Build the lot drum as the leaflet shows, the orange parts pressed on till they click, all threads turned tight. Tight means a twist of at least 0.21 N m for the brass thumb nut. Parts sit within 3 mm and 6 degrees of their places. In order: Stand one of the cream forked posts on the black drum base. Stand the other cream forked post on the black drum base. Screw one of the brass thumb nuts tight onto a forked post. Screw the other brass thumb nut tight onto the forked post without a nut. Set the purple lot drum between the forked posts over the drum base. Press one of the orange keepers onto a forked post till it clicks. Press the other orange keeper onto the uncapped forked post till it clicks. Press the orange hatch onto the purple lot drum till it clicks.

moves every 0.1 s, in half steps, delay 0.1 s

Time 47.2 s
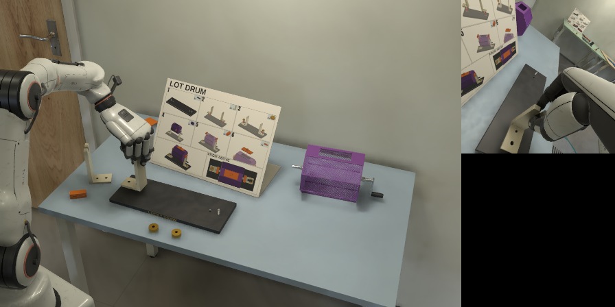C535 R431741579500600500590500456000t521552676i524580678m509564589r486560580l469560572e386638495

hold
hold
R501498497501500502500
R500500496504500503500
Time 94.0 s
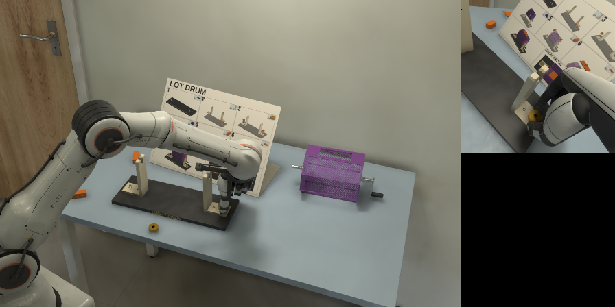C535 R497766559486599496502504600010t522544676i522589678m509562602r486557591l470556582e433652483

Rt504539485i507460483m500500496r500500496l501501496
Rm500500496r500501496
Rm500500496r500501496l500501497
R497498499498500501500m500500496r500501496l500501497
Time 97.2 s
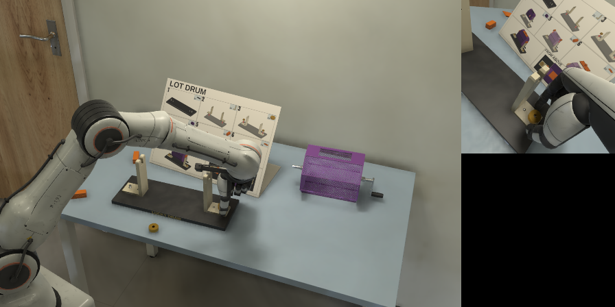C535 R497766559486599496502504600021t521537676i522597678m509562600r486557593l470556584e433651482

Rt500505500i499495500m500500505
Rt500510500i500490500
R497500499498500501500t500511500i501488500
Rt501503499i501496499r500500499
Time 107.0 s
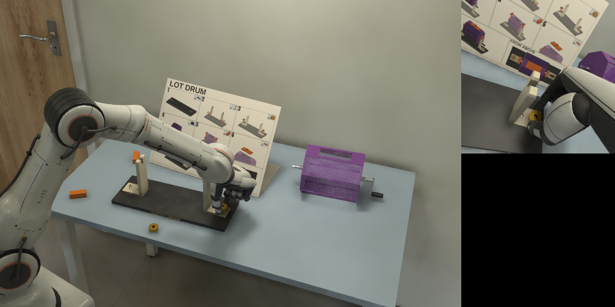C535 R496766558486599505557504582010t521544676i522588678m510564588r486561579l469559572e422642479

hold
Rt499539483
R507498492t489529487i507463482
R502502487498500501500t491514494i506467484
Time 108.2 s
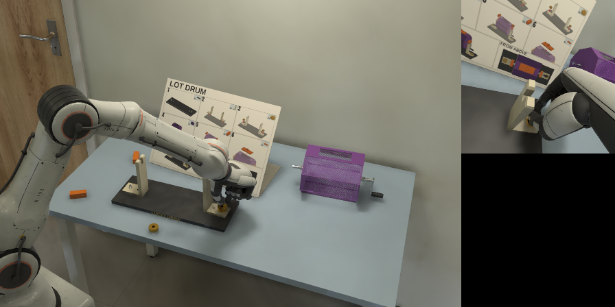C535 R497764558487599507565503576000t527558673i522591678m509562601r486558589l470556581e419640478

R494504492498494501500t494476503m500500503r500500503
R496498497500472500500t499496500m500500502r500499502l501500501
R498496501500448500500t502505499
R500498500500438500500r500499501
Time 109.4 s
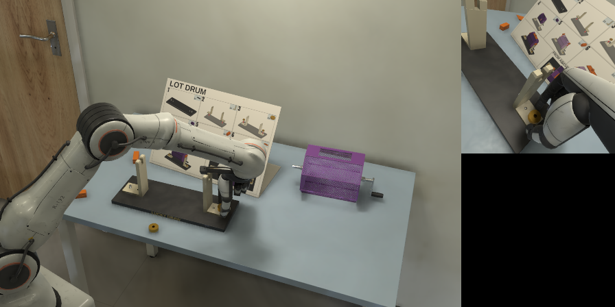C535 R496766558487599494490505599021t521537676i522596678m509561605r486557594l470556584e435654483

hold
hold
hold
R501498497
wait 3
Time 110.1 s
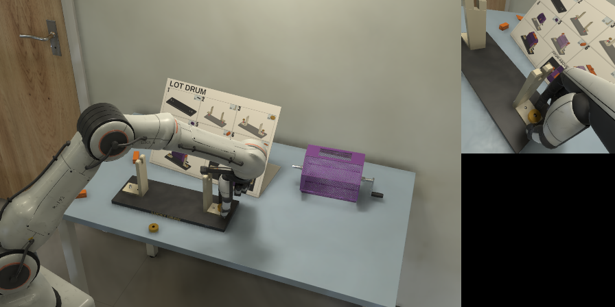C535 R497766558487599494490504599021t521537676i522596678m509561605r486557594l470556584e436654483

R497498499t500505500i500494500
Rt500511500i500489500
Rt500511500i501488500
Rt500502499i500496498
Rt501513495i502485494m500500497r500501497l500500498
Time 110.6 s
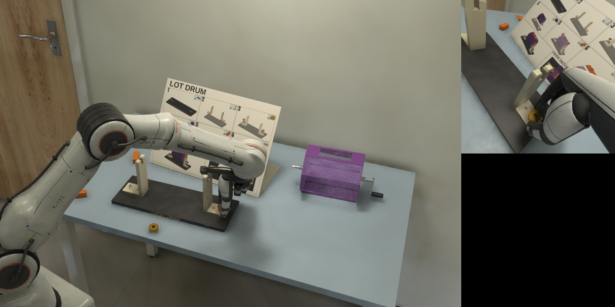C535 R497766558487599494490504599012t521543677i521591679m509561605r486557594l470556584e435654483

Rt503528489i505471488m500499495r500500496l500500496
Rt504538484i507461483m500500495r500500496l501501496
R498496496500500500500m500500495r500500496l501501496
Rt504538485i507459482m500500495r500500496l501501497
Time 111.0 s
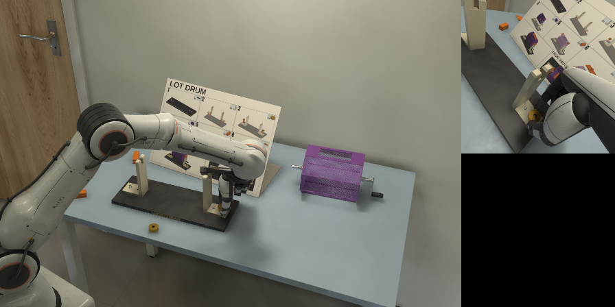C535 R497766558487599495490504599010t522545675i522591678m509561601r486557590l470556581e436654483

Ri505458482m500500496r500500496l500501497
Rt509535486m500500496r499501496l500501497
R488498499m500500496r499501496l500501497
Rt515530488i506460482m500500496r500501496l500501497
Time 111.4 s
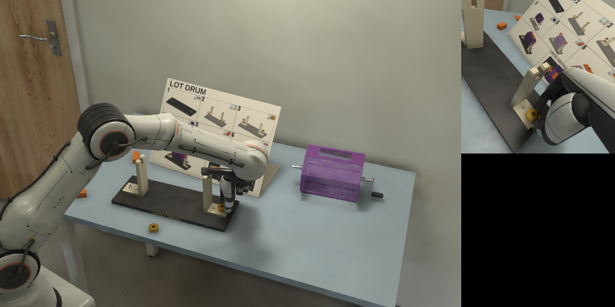C535 R498766558488599496491503600002t513552673i523589678m509562596r486557585l470558577e436653483

R486498496496502502500t516530488m500501496r500501497l500501497
R484500495497516504500t512528489i506464483r500501497
R484506491499526503500t510519493i504470487m500502498r499502498
R484508491499518503500t510515495i504476490
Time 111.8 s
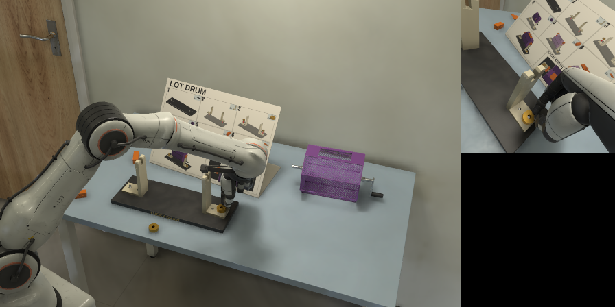C535 R499765558487599496496503600000t514564669i524577674m509562590r486559581l469559573e435652483

Rt510511497i503479492m500501500
R486510494496500502500t510506499i502483494m500500501r500501501l501500501
R487510493t510501501i502488496
Rt510497502i501492497
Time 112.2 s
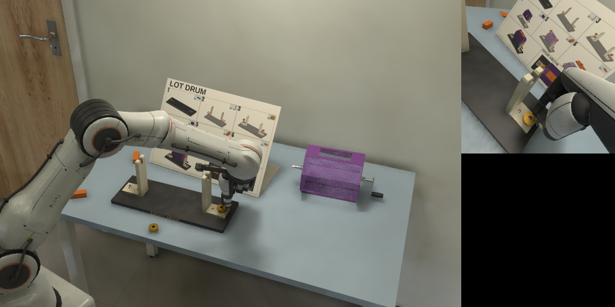C535 R498765558487599498504503600000t512566670i523577676m509564590r486560580l469559573e433650482

R486508491t507496502i501496499
R486502491t502499500i500498499l500500499
R487494493t500499500i500499500r500500499
R488488495i500500499
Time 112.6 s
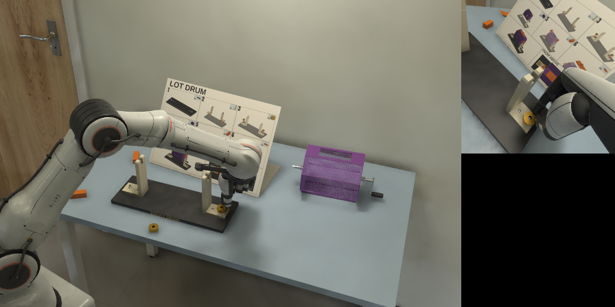C535 R498764558487599497504503600000t512565670i523579676m509564590r486560581l469559574e432650481

R491486496t502498500i500500499m500500499
R491490496498498501500t503498501i500502500
R493496495498494501500t504486503i499510501m500500503r500499502l501498505
R495500496500488500500t506479505i498516502m499501506r500495505l500499505
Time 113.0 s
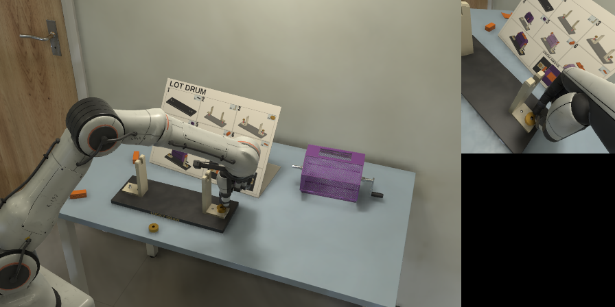C535 R496762557487599496504504600000t512563670i523580676m510564590r486560580l469559573e431649481

R499502498500486500500t507479505m500499507r500498509l501496506
R499506498500490500500t505486503m500496508r500500506l501497505
R497510499t503493502m500497507r500500505l501498504
R499510498m499500507r500500503
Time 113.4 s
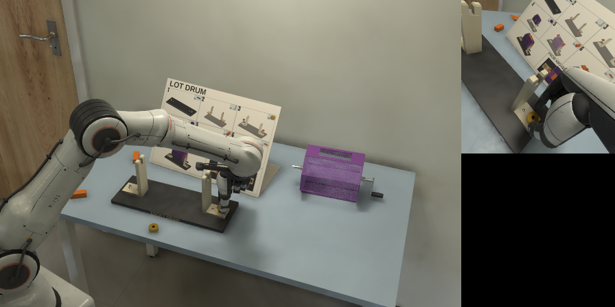C535 R496763557487599495495505600016t519541676i522595677m509562598r486557588l469555580e433651482

R500510500t501498501m499500503r500500503l501500502
R500508500t501499500m500501503r500500503l501500502
R497504499m500501502l501500502
R497500499500500500500l500501502
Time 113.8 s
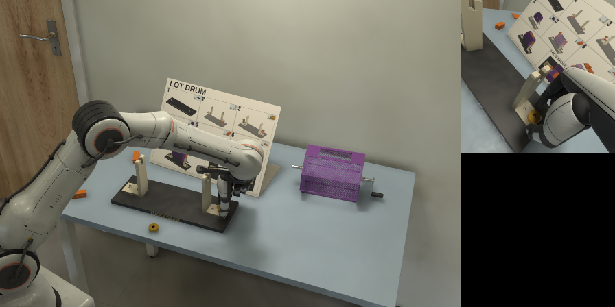C535 R496766557487599495495505600020t521537677i521596678m509561604r486557592l470555583e434652482

hold
hold
Ri500501500
R499498498t500506500i500496500
Rt500512500i500490500
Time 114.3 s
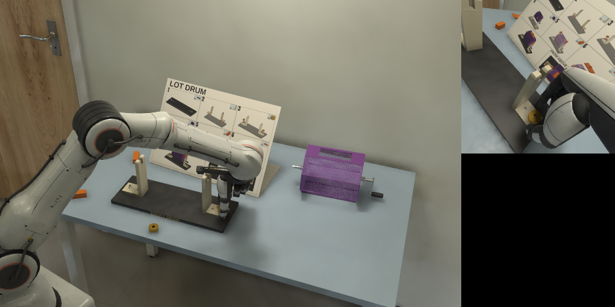C535 R496766557487599495495505600021t521537677i522596678m509562605r486557593l470556585e434652482

hold
Rt501500500i500497500
Rt501507497i501495498m500500499r500500499l500500498
Rt502517494i503485495m500500495r500500496l501500496
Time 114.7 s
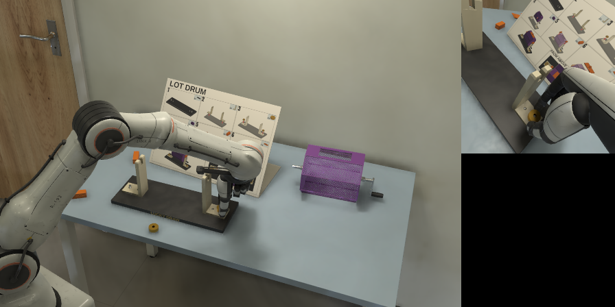C535 R496766556487599495495505600012t521543678i521591678m509562605r486557593l470556585e434652482

Rt502527491i504476491
Rm500500495r500500496l501501496
Rt502527491i504475491m500500496r500500496l501501496
Rm500500496r500500496
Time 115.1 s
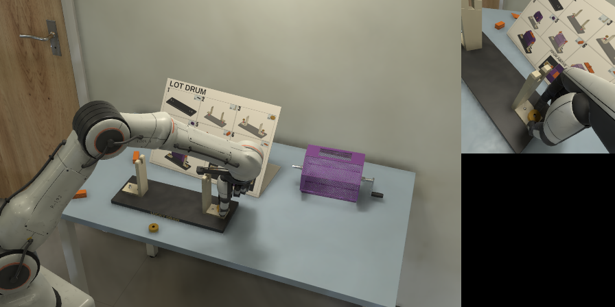C535 R496766557487599495495504600011t520544676i522590678m509562600r486557589l470556581e434652482

Rt505526492m500500496r500501496l500501497
Ri504475491m500500496r499501496l500501497
Rm500500496r499501496l500501497
Rm500500496r499501496l500501497
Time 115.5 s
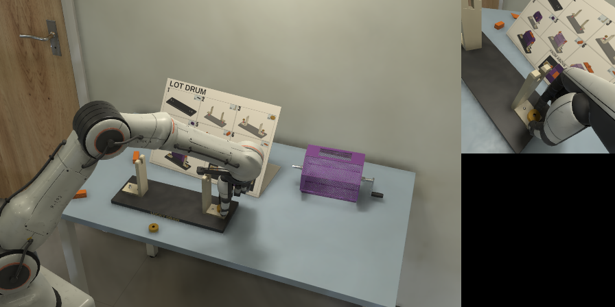C535 R496766557487599495495504600010t519545676i522590678m509562595r486557584l470557576e434652482

Rt506525492m500500496l500501497
hold
Rm500501497r500502499l500501499
R495496498498504501500
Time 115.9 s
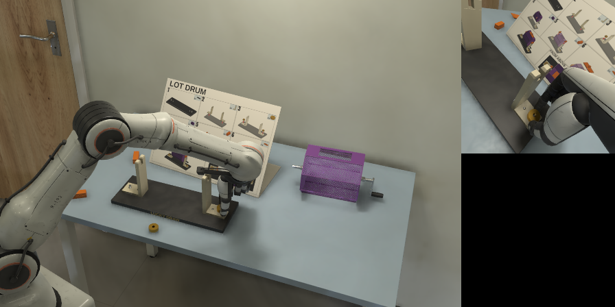C535 R496766557487599495495504600010t519545676i522590678m509562590r486558580l469559573e434652482

R495496498498508501500
R495498498498508501500m500501500r499502499
hold
hold
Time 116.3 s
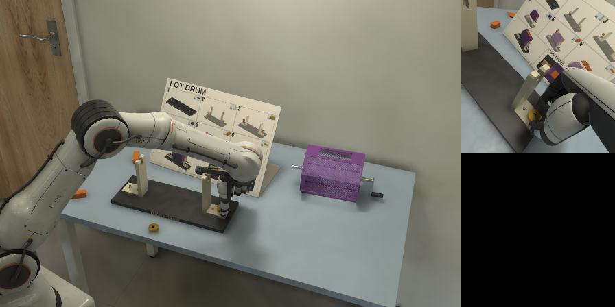C535 R496766556486599496500504600010t518546676i522590678m509564589r486560580l469560572e433651481

R498498501t508524492
hold
hold
R497498499
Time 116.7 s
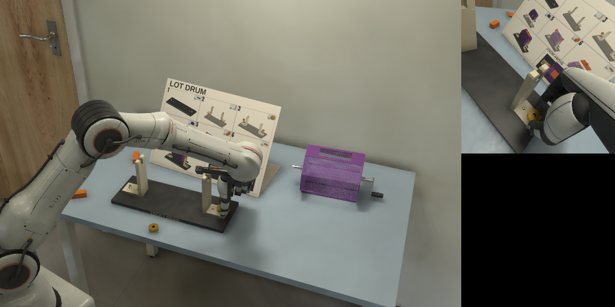C535 R497766556486599496500504600010t519545676i522589677m509564589r485561579l469560572e433651482

hold
hold
R497498499
R500498500
hold
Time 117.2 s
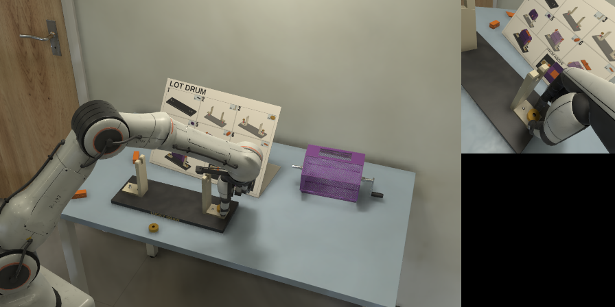C535 R497766556486599496500504600010t520545676i522589677m509564589r485561579l469560572e433651482

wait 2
Rt503513497i502488497
Rt500501500i500500501
Rt500499500i500501500
Rt500499500i500502500
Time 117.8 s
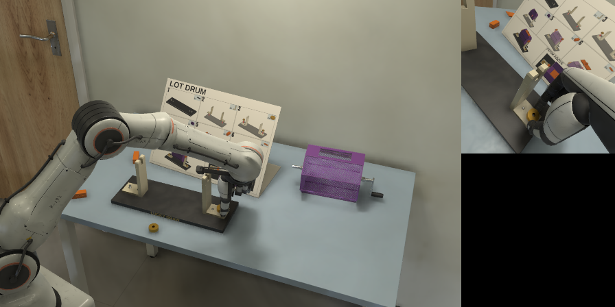C535 R497766556486599496500504600011t521545676i522589678m509564589r485561579l469560572e434651482

Rt500498499i500502499
Ri500502500
hold
Ri499500500
R497498499t501498501i500501500m500500503r500499502l500499502
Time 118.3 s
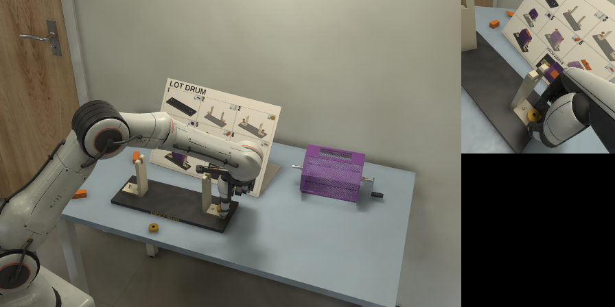C535 R497766557486599495500505600015t520542675i522592678m509564589r485561579l469560572e434651482

R493496499502504499500t501497501m500498509r500497509l501497507
R490496498i500502500m500499506r501499507l500498505
R495498498500502500500m500499509r501499504l501498507
Rm499501506r500500503l500500504
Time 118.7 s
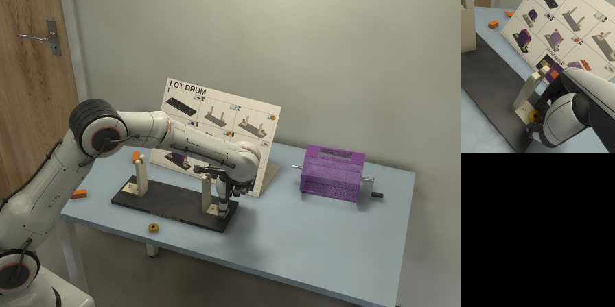C535 R496766556486599496502504600018t521539676i522594678m510563596r486559587l469557578e432650481

Rt500499500l501500502
Rm499500503r500500503l501500502
R499496498500502500500t500505500i500496500m500499505r500499505l501499503
R499496498499508498500t500511500i500490500m500499504
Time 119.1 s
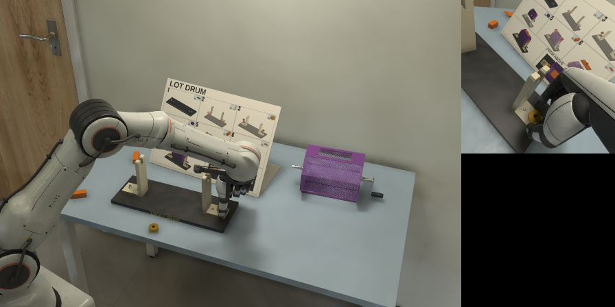C535 R496766557486599496502505600019t521539676i522595678m509562602r486558590l469557582e433650481

R498496496499510498500i500490500
Rt500501499i500499499
Rt502513495i502488495m500500497r500500497l501500498
Rt504525490i505476490m500499495r500500496l501501496
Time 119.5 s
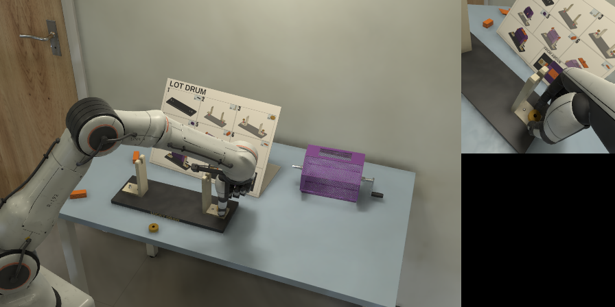C535 R496766556486599496507505600011t520544677i522590678m509562605r486557593l469556584e431649481

Rt504523492i504478492m500500495r500500496
Rt503516496i502485496m500500495r500500496l501501496
R498496501m500500495r500500496l501501497
Rt502512497i501488497r500501496l501501497
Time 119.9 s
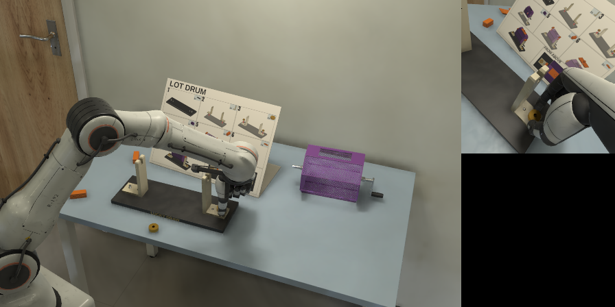C535 R496766556486599496507505600009t521545676i523589677m509562599r486557588l470557579e431649481

Rm500500496r500501496l500501497
R497498499500506500500i501489497m500500496r500501496l500501497
R499498498502518499500m500500496r500501496l500501497
R499498498502518499500t503515496i502487496m500500496r499501497l500501497
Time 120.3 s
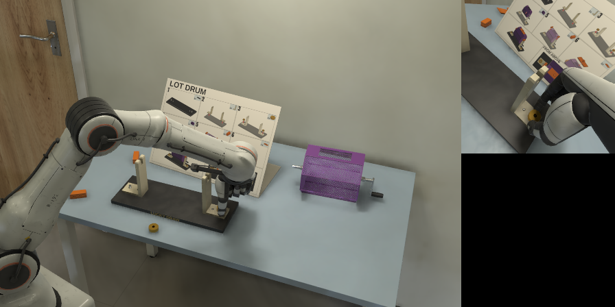C535 R496766556486599497510505599009t521545676i522589677m509562594r486558583l470558575e431649481

R497496499500510500500t503517495i502485495m500501497r499501497l500501497
Rt503519495i503484495r499502498
Rt503520494i503482494m500502498
Rt503524493i503479493r500502499
R497498499500506500500t504528490i504474490
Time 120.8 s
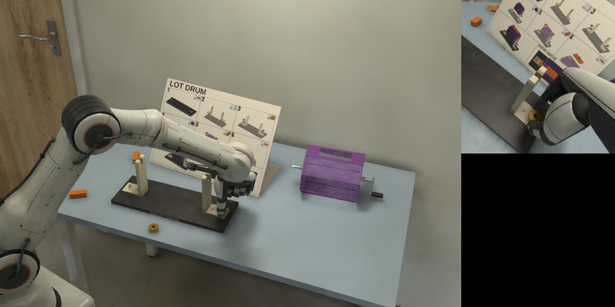C535 R496766556486599498517505598009t521545676i523588677m509563590r486560580l469560572e429647480

R497498499500518500500t505532488i505471488
R499498498500520500500i505471489
hold
R498496501
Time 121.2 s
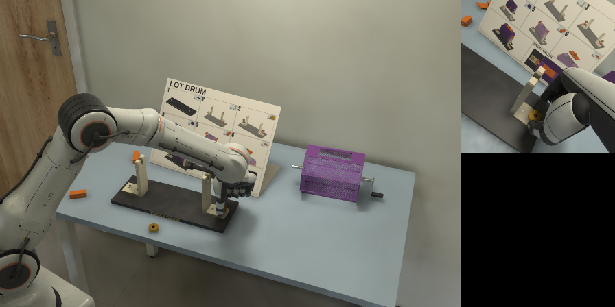C535 R496766556485599499526505596009t521546676i523588677m509564589r486561579l469560572e428646479

Rt505528490i504474490
Rt505529489i504473490
R498498501502506499500t505531488i505472489
R497498499502518499500
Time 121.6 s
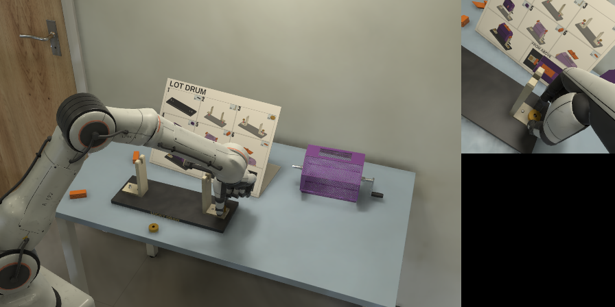C535 R496766556485599499527505596009t521545676i522588677m509564589r486561579l469560572e427646479

R497496499500520500500i504472489
hold
hold
hold
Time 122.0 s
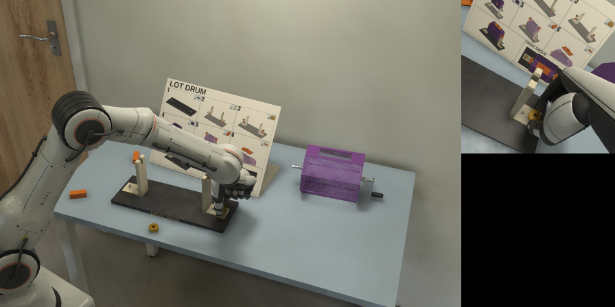C535 R496766556485599501537505593009t521546676i522588677m509564589r486561579l469560572e425644479

R498496501499512498500
R498496501500522500500
R498496501502516499500
hold
